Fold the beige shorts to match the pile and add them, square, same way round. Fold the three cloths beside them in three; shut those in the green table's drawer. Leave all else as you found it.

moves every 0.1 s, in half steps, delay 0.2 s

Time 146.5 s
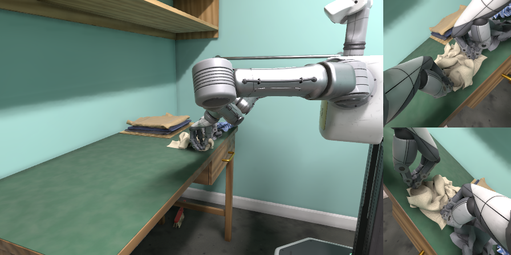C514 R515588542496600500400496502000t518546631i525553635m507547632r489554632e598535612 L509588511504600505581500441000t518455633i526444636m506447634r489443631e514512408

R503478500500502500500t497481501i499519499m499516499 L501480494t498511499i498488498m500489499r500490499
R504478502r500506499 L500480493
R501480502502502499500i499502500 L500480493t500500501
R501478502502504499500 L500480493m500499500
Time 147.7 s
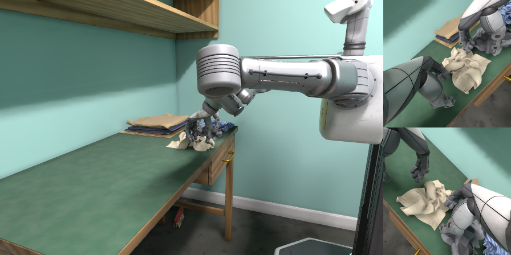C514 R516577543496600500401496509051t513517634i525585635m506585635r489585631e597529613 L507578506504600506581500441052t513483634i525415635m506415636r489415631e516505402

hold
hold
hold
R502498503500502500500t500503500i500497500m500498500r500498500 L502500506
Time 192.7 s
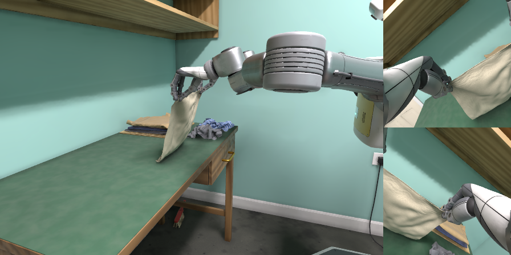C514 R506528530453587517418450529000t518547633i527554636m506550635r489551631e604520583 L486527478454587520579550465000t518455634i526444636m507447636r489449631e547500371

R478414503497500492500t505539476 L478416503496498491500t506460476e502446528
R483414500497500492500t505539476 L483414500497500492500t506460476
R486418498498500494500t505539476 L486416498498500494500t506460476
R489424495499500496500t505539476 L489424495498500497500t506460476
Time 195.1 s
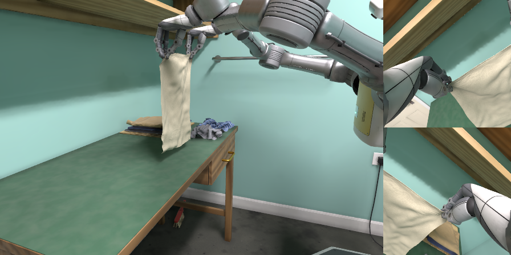C514 R497492530464593513413462531000t518548633i527554636m506550635r489551631e597494571 L476492478465593515585538464000t518455634i526444636m507447636r489449631e549479381

Rt505539476 Lt506460476
Rt505539476 Lt506460476
Rt505539476 Lt506460476
Rt505539476 Lt506460476
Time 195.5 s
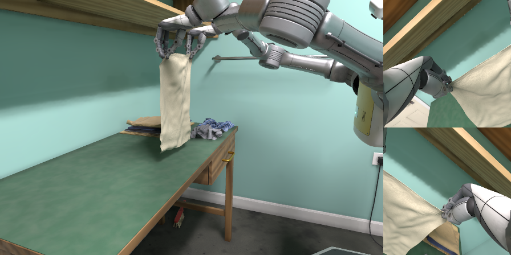C514 R497492530464593513413462531000t518548633i527554636m506550635r489551631e597494571 L476492478465593515585538464000t518455634i526444636m507447636r489449631e549479381

Rt505539476 Lt506460476 B500502500
Rt505539476 Lt506460476 B500510500
Rt505539476 Lt506460476 B501522499
Rt505539476 Lt506460476 B501535499
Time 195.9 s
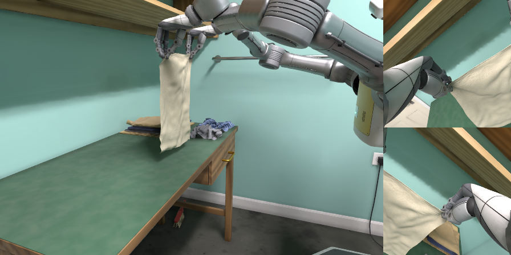C514 R497492530464593513413462531000t518548633i527554636m506550635r489551631e597494571 L476492478465593515585538464000t518455634i526444636m507447636r489449631e549479380

Rt505539476 Lt506460476 B502546499
Rt505539476 Lt506460476 B502555499
R501496494t505539476 Lt506460476 B503561499
Rt505539476 Lt506460476 B502566499
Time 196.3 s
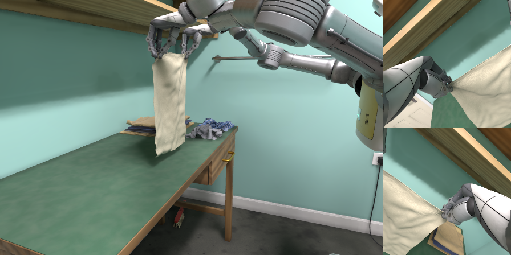C514 R491492517464593513413462531000t518548633i527554636m506550635r489551631e592494559 L470492464465593515585538464000t518455634i526444636m507447636r489449631e544479369

Rt505539476 Lt506460476 B502568499
Rt505539476 Lt506460476 B502567498
Rt505539476 Lt506460476 B503563499
Rt505539476 Lt506460476 B503558499
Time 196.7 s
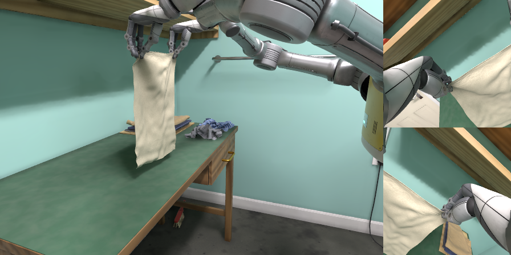C514 R480492492464593513413462531000t518548633i527554636m506550635r489551631e582494535 L460492440465593515585538463000t518455634i526444636m507447636r489449631e534479345

Rt505539476 Lt506460476 B502551499
Rt505539476 Lt506460476 B501540499
Rt505539476 Lt506460476 B501528500
Rt505539476 Lt506460476 B501515500
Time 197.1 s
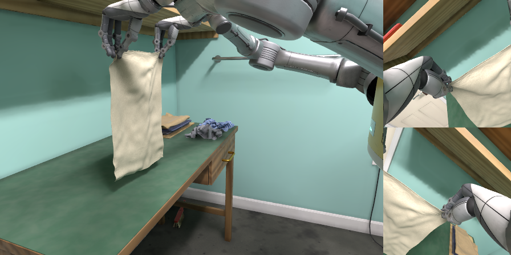C514 R471492471465593513413462531000t518548633i527554636m506550635r489551631e573494514 L450493419465593515585538463000t518455634i526444636m507447636r489449631e524479324

Rt505539476 Lt506460476
Rt505539476 Lt506460476
Rt505539476 Lt506460476
Rt505539476 Lt506460476
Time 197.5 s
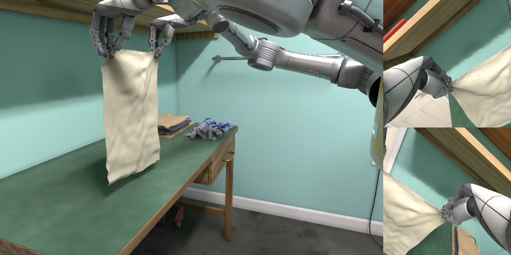C514 R469492467464593513413462532000t518548633i527554636m506550635r489551631e570494507 L448492415465593515585538463000t518455634i526444636m507447636r489449631e520479317

Rt505539476 Lt506460476
Rt505539476 Lt506460476
Rt505539476 Lt506460476
Rt505539476 Lt506460476
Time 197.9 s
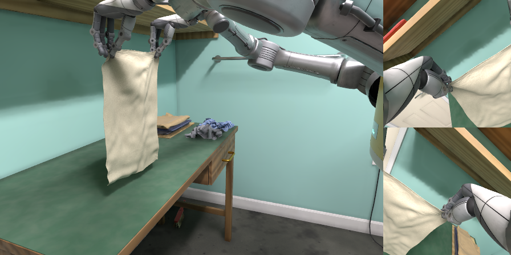C514 R469492467464593513413462531000t518548633i527554636m506550635r489551631e570494507 L448492414465593515585538463000t518455634i526444636m507447636r489449631e521479317

Rt505539476 Lt506460476
Rt505539476 Lt506460476
Rt505539476 Lt506460476
Rt505539476 Lt506460476
R506500501t505539476 L507502500t506460476
R510502498t505539476 L510508498t506460476
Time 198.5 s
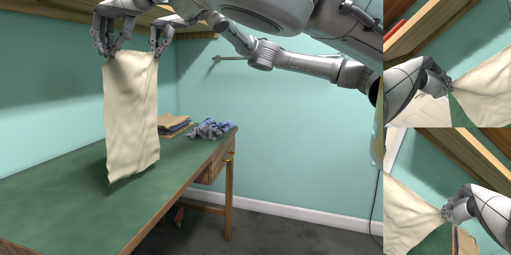C514 R469492467464593513413462531000t518548633i527554636m506550635r489551631e570494507 L448492415465593515585538463000t518455634i526444636m507447636r489449631e521479317

R515506494t505539476 L517514496t506460476
R520510493t505539476 L521518492t506460476
R523512491499498498500t505539476 L525520490t506460476
R526514492t505539476 L527522490499498498500t506460476
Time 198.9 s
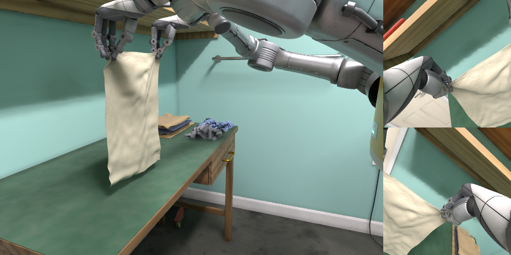C514 R470493466464592513413462531000t518548633i527554636m506550635r489551631e570494507 L450494414465593515585538463000t518455634i526444636m507447636r489449631e521479315

R526516492t505539476 L527522490t506460476
R527516493t505539476 L529522492t506460476
R527516490t505539476 L529520492t506460476
R529518489t505539476 L530520491t506460476
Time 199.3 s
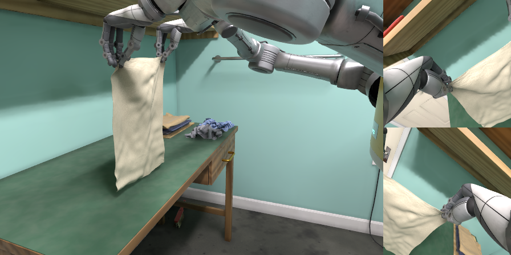C514 R475496464465593512413462531000t518548633i527554636m506550635r489551631e571497510 L455499412465593515585538464000t518455634i526444636m507447636r489449631e522481312

R531520488t505539476 L529518489t506460476
R530518491t505539476 L529518489t506460476
R530516491t505539476 L530518491t506460476
R530518491t505539476 L529518489t506460476
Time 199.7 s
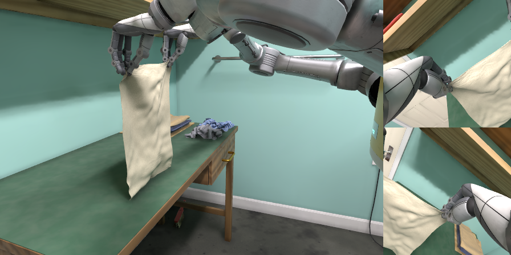C514 R480500462465593512413462531000t518548633i527554636m506550635r489551631e572500512 L460504410465593515585538464000t518455634i526444636m507447636r489449631e523483308

R529518489t505539476e506508508 L529516489t506460476e507502485
R529518489t505539476 L530516491t506460476e507500485
R532516490t505539476 L532516490t506460476
R532518490t505539476 L530516491t506460476
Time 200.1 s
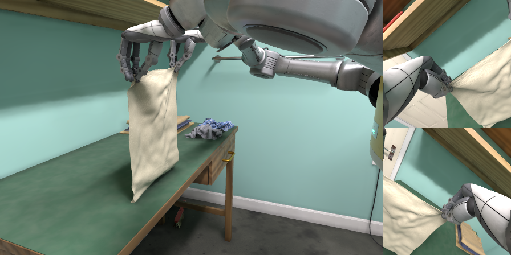C514 R486504460464593512413462531000t518548633i527554636m506550635r489551631e573502514 L465508408465593515585538464000t518455634i526444636m507447636r489449631e524484304

R527518490t505539476 L527516490t506460476
R524516493t505539476 L526512492t506460476
R521510492t505539476 L521510492t506460476
R518508495t505539476 L517506496t506460476
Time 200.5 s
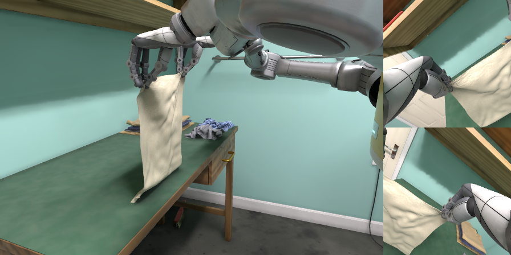C514 R491508458464593512413462531000t518548633i527554636m506550635r489551631e574504515 L471511406465593515585538464000t518455634i526444636m507447636r489449631e526485301

R512504496t505539476 L510504498t506460476
Rt505539476 Lt506460476
Rt505539476 Lt506460476
Rt505539476 L504498502t506460476
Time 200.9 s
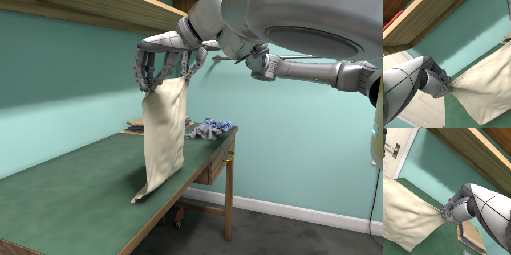C514 R495510457465593512413463531000t518548633i527554636m506550635r489551631e575505516 L474513404465593515585538464000t518455634i526444636m507447636r489449631e526485299

Rt505539476 Lt506460476
Rt505539476 Lt506460476
Rt505539476 Lt506460476
R501500502t505539476 Lt506460476
Rt505539476 Lt506460476
Rt505539476 Lt506460476
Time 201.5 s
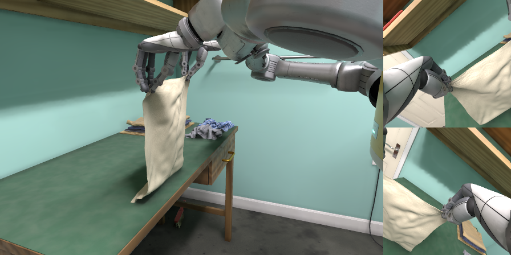C514 R495510457465593512412463531000t518548633i527554636m506550635r489551631e575505516 L474513404466593514585537464000t518455634i526444636m507447636r489449631e526485299

Rt505539476 Lt506460476
Rt505539476 Lt506460476
R504498499t505539476 L504498499t506460476
R512502496t505539476 L512502496t506460476
R520506493501500502500t505539476 L520504493501500502500t506460476
R530510491t505539476 L529508489t506460476
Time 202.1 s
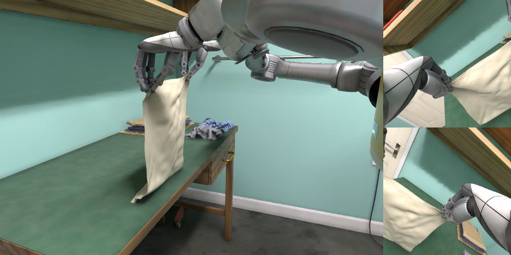C514 R494511457465593512412463531000t518548633i527554636m506550635r489551631e574506516 L474513404466593514585537464000t518455634i526444636m507447636r489449631e526485299

R534514489501500502500t505539476 L535512487501500502500t506460476
R537518486t505539476 L537518486501500502500t506460476
R535520487501500502500t505539476 L535518487t506460476
R535522487500500503500t505539476e505512507 L534520489500500503500t506460476
